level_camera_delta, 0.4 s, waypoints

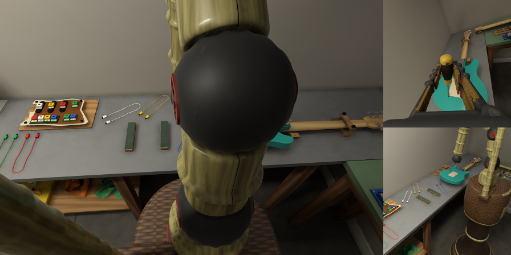R 206 521 565, 76 41 50, 36 37 -86, 32. Base. Camera 832, 2 78 62, 100 -3 0

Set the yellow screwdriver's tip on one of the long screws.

R636503558468481466468 B500500500
